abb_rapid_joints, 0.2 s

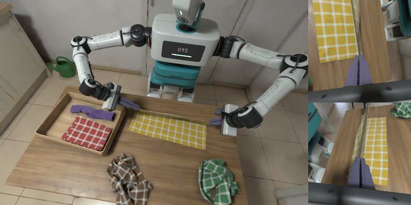R joints 58 74 -63 107 -49 73 -59, 370 -196 113, -15 77 -62, 97 -3 -26, 3. L joints 115 41 -122 93 -49 87 -50, 396 204 116, -40 -16 -90, -91 4 40, 2. Torso joints 306. Base. Camera 829 -77 800, -59 -3 -80, -14 99 6
T_ROB_R: MoveAbsJ [58.5,74.2,-63.5,107.4,-48.9,73.0,-58.6], vmax, fine, tool0;
T_ROB_R: g_MoveTo 2.6;
T_ROB_L: MoveAbsJ [114.5,41.1,-121.8,92.5,-48.6,86.5,-50.2], vmax, fine, tool0;
T_ROB_L: g_MoveTo 1.9;
Set_torso [305.6];
Set_base [0.0,0.0,0.0];

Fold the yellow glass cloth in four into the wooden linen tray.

T_ROB_R: MoveAbsJ [58.9,71.0,-63.9,103.5,-50.7,74.4,-58.6], vmax, fine, tool0;
T_ROB_R: g_MoveTo 0.8;
T_ROB_L: MoveAbsJ [111.8,38.5,-121.3,86.7,-48.3,87.7,-52.8], vmax, fine, tool0;
T_ROB_L: g_MoveTo 0.0;
Set_base [-0.2,0.0,0.0];
